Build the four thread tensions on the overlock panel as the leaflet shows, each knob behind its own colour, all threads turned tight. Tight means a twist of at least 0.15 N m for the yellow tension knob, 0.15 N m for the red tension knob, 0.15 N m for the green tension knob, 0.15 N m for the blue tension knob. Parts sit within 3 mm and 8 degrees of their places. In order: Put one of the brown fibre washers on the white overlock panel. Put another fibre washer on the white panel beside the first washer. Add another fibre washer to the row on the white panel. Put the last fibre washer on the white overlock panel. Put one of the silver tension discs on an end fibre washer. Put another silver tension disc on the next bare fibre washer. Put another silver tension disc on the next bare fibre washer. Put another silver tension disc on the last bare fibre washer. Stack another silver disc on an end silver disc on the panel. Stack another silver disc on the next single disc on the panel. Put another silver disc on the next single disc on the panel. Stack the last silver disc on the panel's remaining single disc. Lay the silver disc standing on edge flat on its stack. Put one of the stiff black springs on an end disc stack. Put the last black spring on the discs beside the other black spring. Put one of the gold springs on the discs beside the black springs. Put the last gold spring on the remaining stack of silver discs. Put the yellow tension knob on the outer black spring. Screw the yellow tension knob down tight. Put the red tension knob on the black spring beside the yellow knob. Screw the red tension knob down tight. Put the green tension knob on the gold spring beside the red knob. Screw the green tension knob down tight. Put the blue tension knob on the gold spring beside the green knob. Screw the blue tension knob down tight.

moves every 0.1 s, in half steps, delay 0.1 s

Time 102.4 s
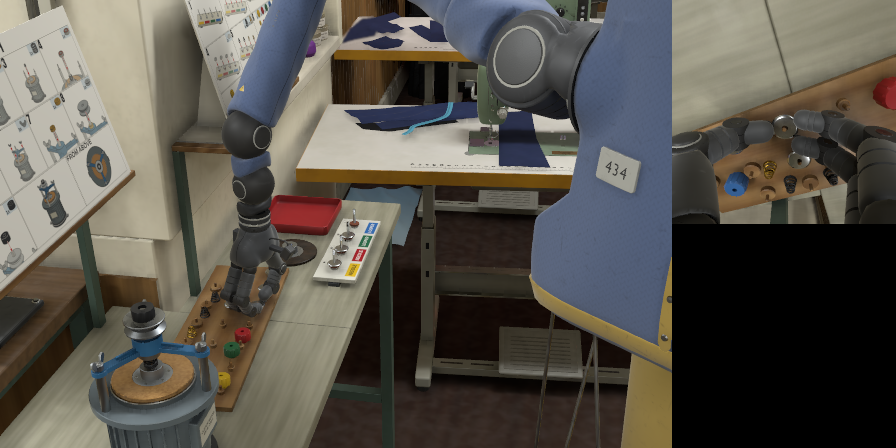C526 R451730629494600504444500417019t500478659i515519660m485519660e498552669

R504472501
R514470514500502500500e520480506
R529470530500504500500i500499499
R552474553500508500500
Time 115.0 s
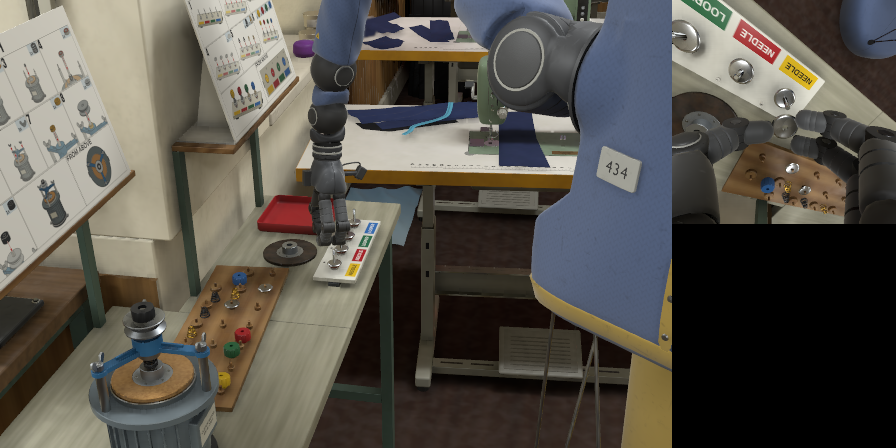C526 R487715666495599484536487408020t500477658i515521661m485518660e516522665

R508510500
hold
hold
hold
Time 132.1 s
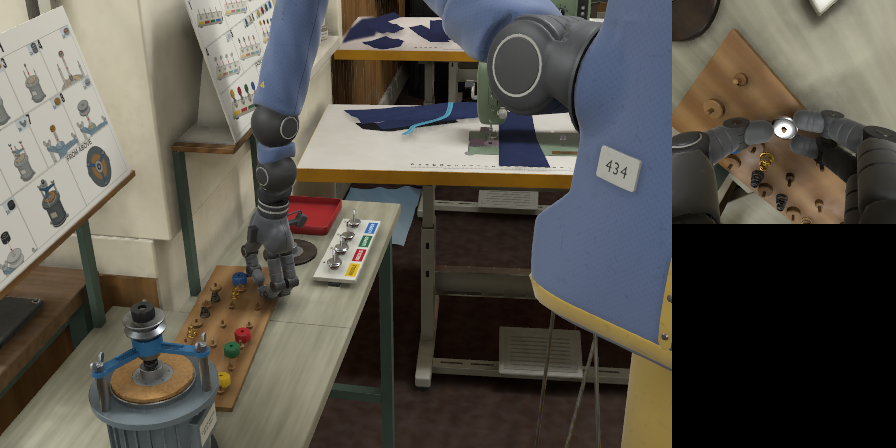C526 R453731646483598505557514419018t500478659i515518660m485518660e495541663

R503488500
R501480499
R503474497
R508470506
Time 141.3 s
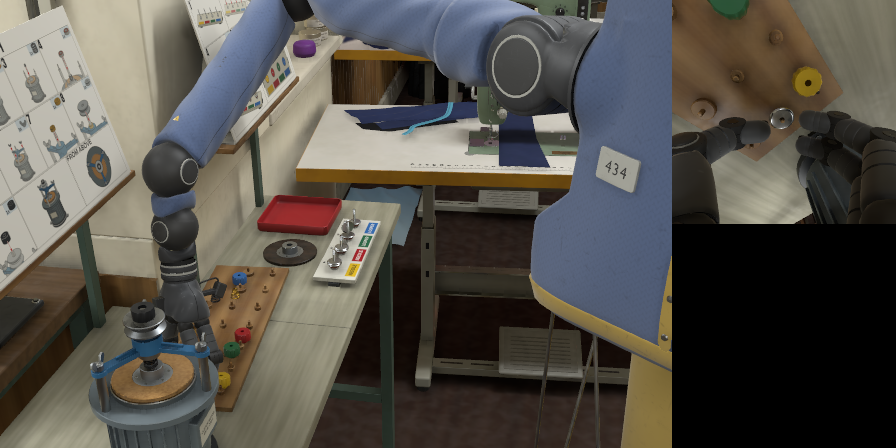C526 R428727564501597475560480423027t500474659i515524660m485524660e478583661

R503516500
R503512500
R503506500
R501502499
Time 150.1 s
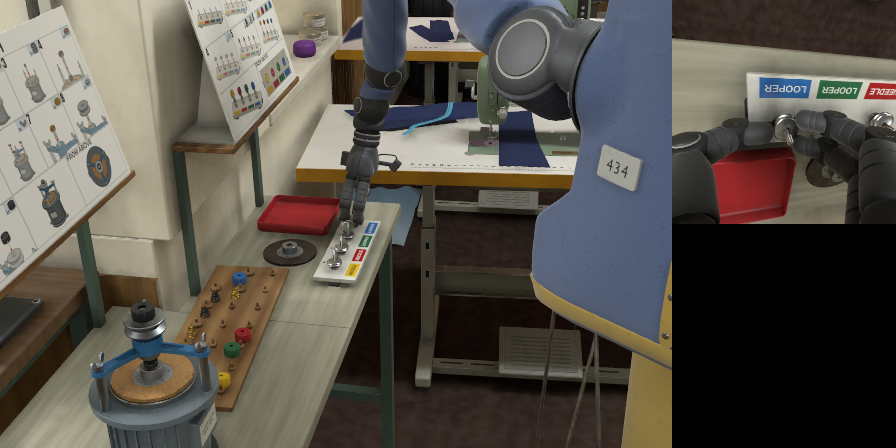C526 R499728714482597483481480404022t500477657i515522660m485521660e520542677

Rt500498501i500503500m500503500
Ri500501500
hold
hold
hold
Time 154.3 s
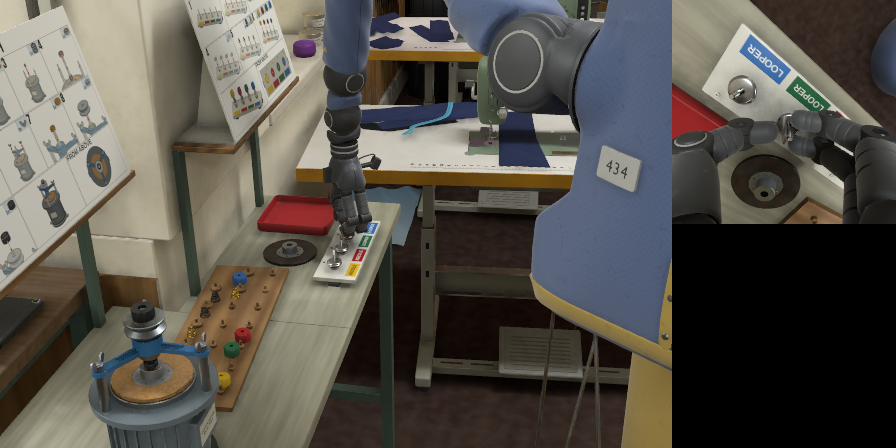C526 R496725699500600500539500408009t500484658i515515660m485514660e508532666

Rt500503500m500495500
Rt500504500i500495500m500495500
Rt500499500i500500499m500500499
Rt500501498i500499499m500499499
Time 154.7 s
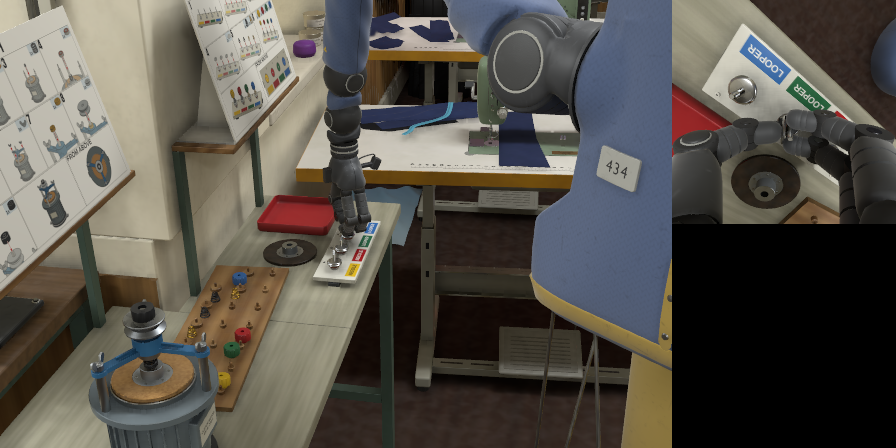C526 R496725699500600500539500408001t500487659i515511660m485510660e508532666

Rt500503497i500498498m500498498
Rt500504497m500497498
Rt500504498i500497498m500496498
Ri500497499
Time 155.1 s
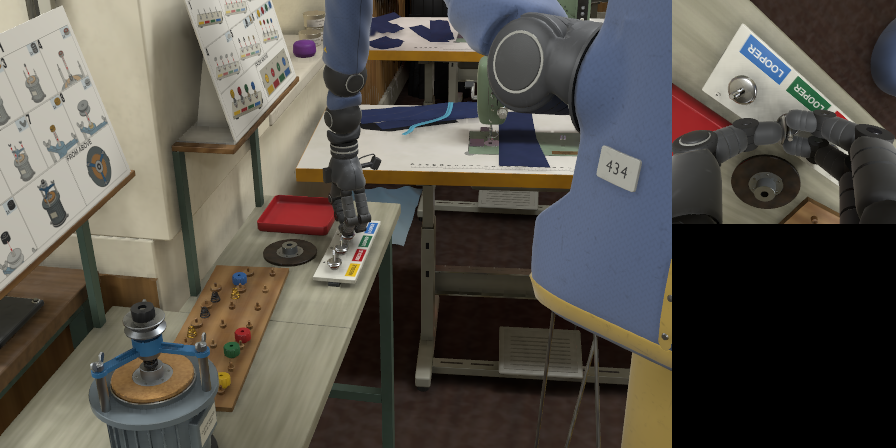C526 R496725699500600500539500408001t500487657i515511659m485510660e508532666

hold
Rm500497499
hold
R501494499i500497499
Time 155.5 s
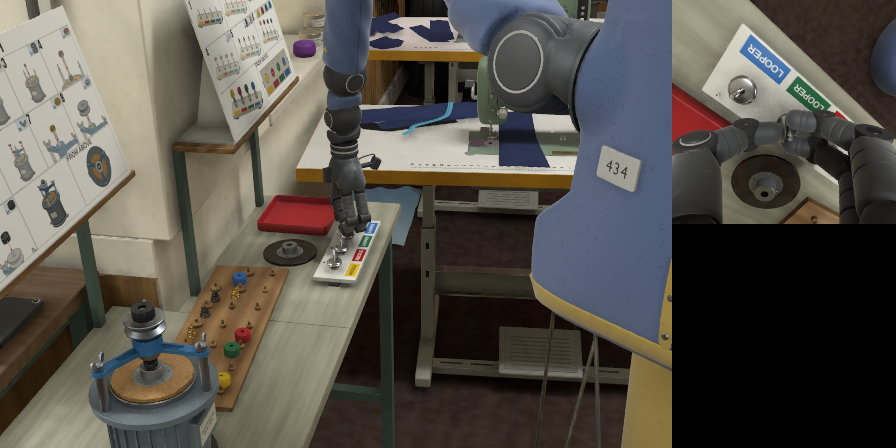C526 R496725699500600500539500408000t500487657i515511659m485509660e508532666

R500472497
R499450493
R490444473503500500500
R479454450504500501500
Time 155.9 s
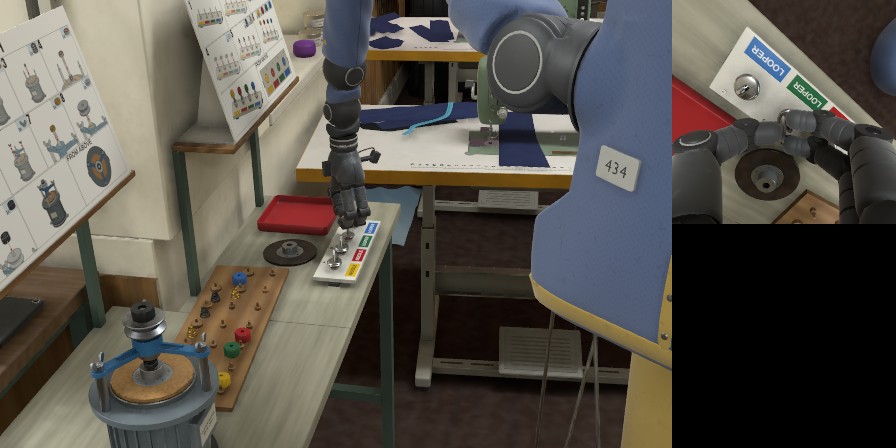C526 R495720699500600500539500408000t500487658i515511660m485509660e510527664

R470474435507500504500
R464492426508500503500
R464500423508500503500
R466500425510500504500
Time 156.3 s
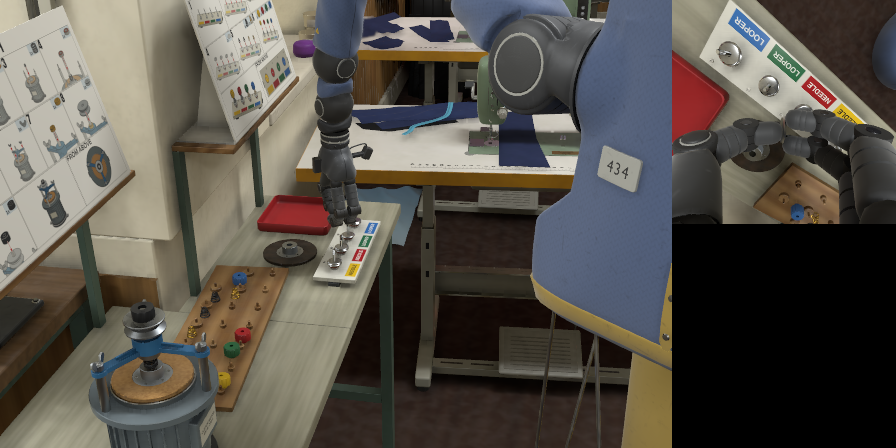C526 R489714685498600505539506408000t500487658i515511660m485509660e510520660

R467498423511500506500
R466498422511500506500
R467498423510500504500
R467498423510500504500
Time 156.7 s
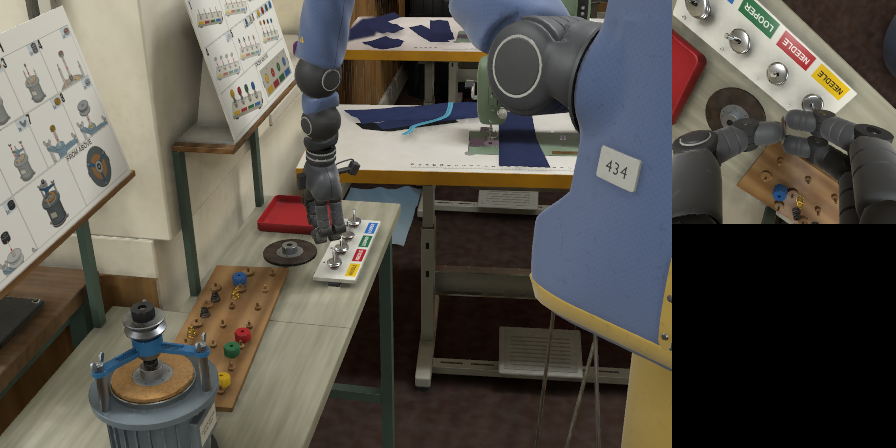C526 R481714669494599513538515409000t500487658i515511660m485509660e506519657

R466502422511500506500
R467510429511498503500
R477536450510500504500
R489562472510500504500
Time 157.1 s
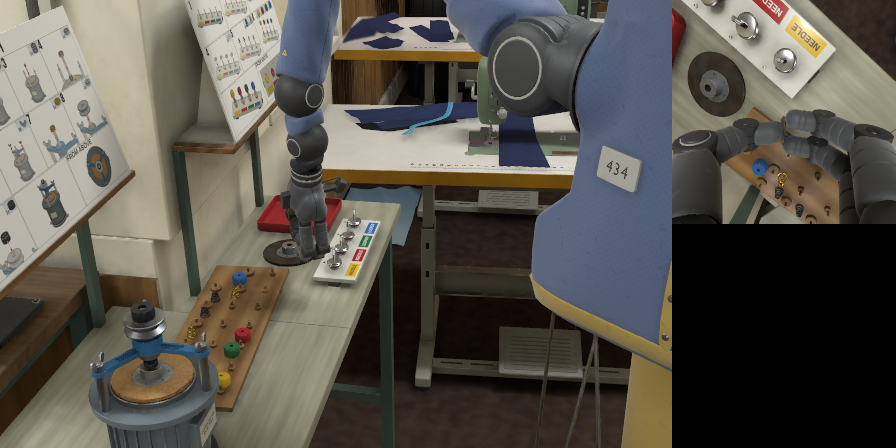C526 R472716651491597522538524411000t500487658i515511660m485509660e497528657

R499568487
R503558497504500501500
R503542500503500503500t500503499i500496498m500496498
R504528499i500497499m500497499
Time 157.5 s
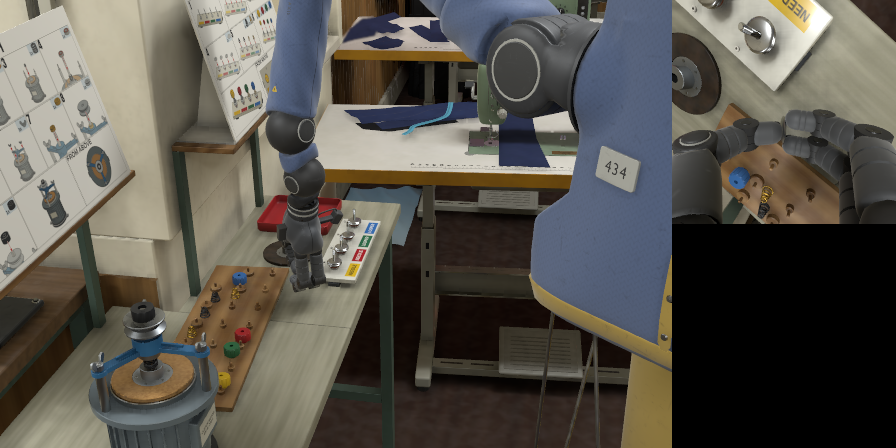C526 R471729649490596526538528412000t500487658i515511660m485509660e491540659

R504512499501500501500t500501500i500499500m500499500
R503502500t500499500i500501500m500501500
Rt500498500i500503500m500502500
Rt500497499i500504499m500504499
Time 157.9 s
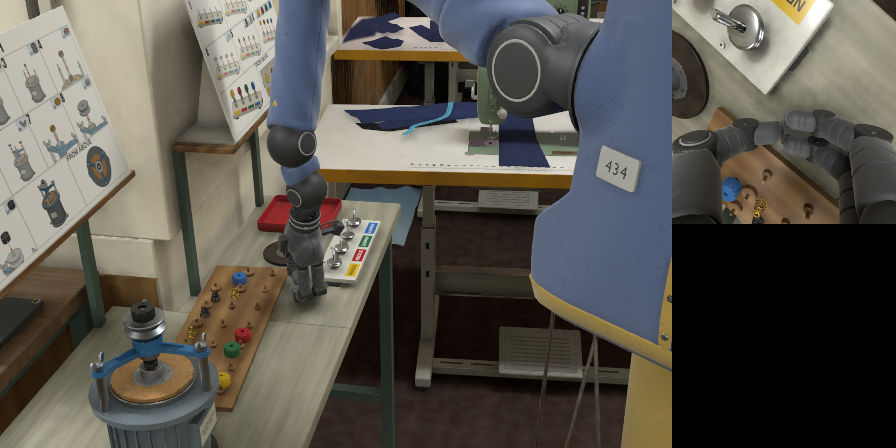C526 R471734649489596527537529412001t500487658i515511660m485510660e489545660

Rt500496500i500505500m500505500
Rt500493500i500507500m500509500
hold
Ri500504500
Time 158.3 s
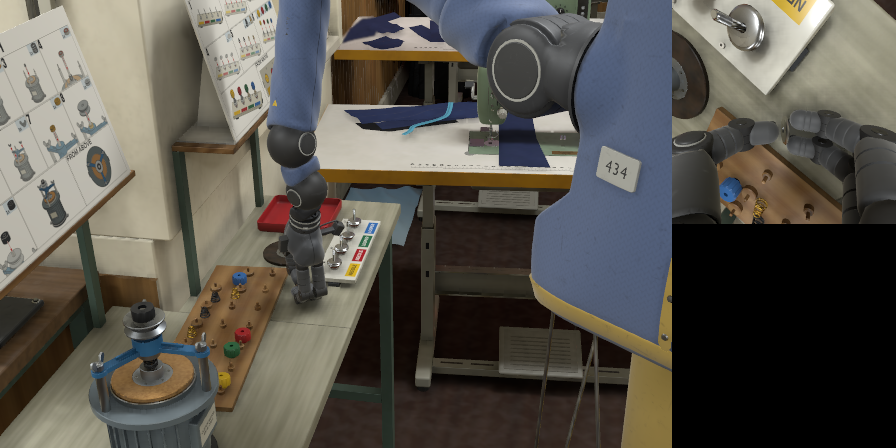C526 R471734649489596527537529412014t500480658i515517660m485517660e489545660

hold
hold
R504496493t500500501
R507494487
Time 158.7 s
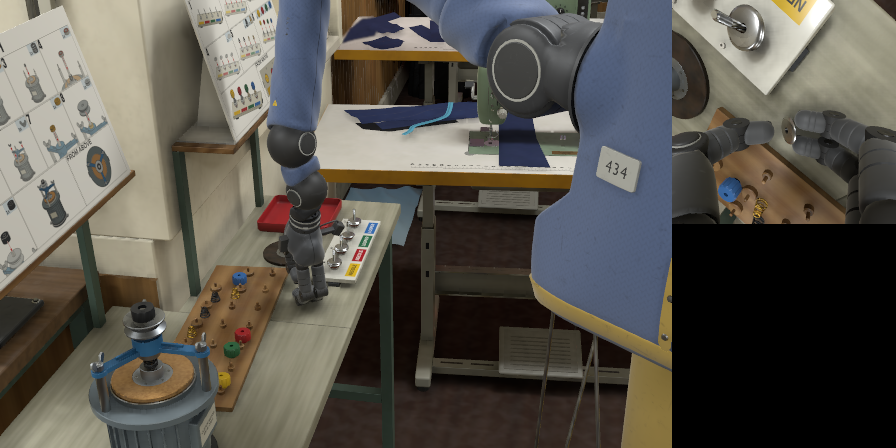C526 R471734649489596527537529412020t500478658i515520660m485520660e489545660

R509492486
R509490483
R510486482
R510480482
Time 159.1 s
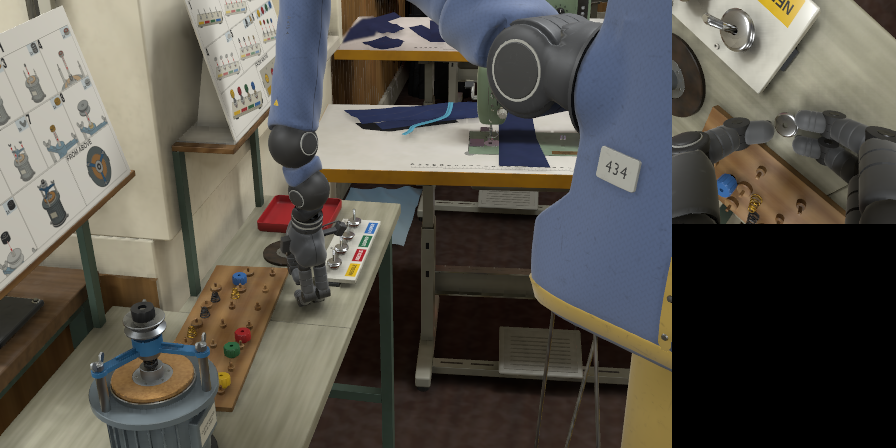C526 R473732646489596527537529412020t500478659i515520660m485520660e490544660

R509466486
R506458492
R503470494
hold
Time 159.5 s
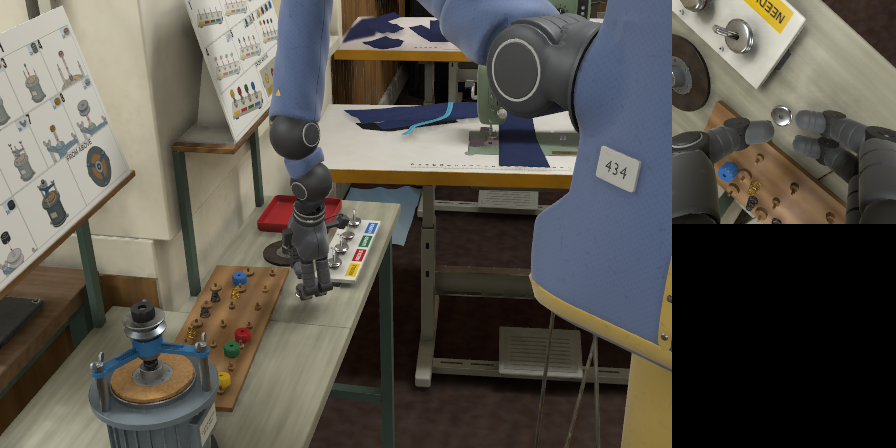C526 R474725643488596527537530412020t500478659i515520660m485520660e492538659

hold
hold
R498502507486516494500t500496500i500504500m500504500
R496506513472530491500
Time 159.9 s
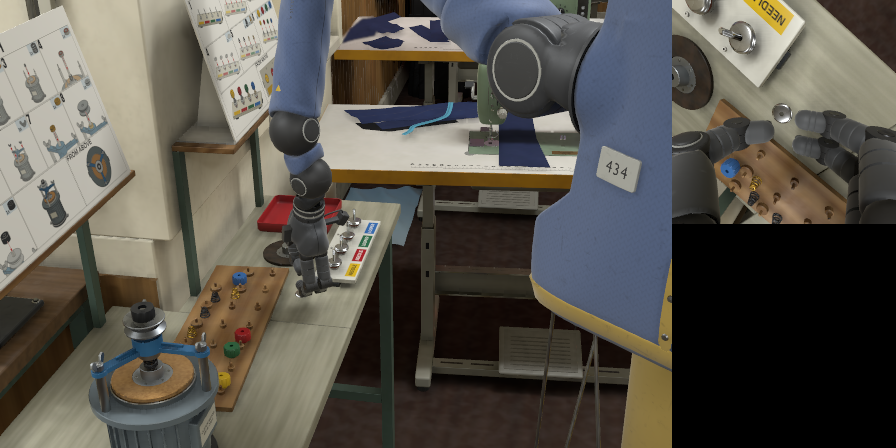C526 R474725643489596527537529412020t500478659i515520660m485520660e492538659

R496506515466534491500m500503500
R497504514465532492500
R496504513476522495500
R496506513487512498500
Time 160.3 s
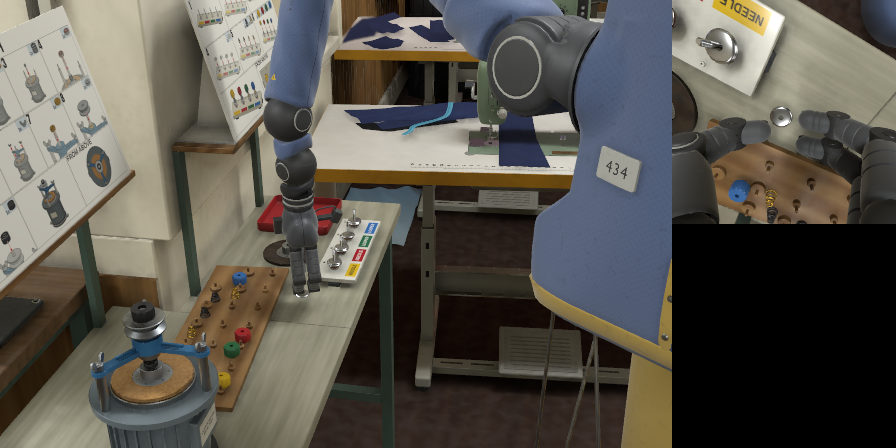C526 R472727645499600506516506401027t500474659i515524660m485524660e497535661

R498504507
hold
hold
hold
